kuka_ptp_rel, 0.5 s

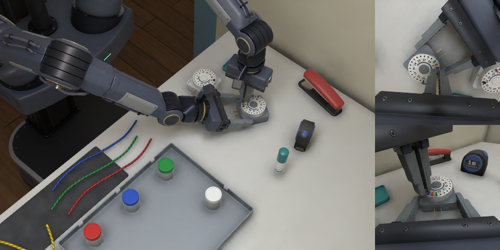R joints -8 68 12 85 130 26 2, 623 138 823, 54 76 -36, 81 -58 0, 74. L joints -15 55 -17 63 -7 66 107, 611 162 855, 0 0 -100, -99 -16 0, 5. Torso joints 450. Camera 1037 -607 1966, -36 44 -82, 77 63 0

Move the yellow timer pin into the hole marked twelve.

R: GRIP(63.7)
L: PTP_REL {A1 -0.73, A2 -1.40, A3 -0.16, A4 -0.79, A5 0.00, A6 2.33, A7 0.03}
L: GRIP(0.0)
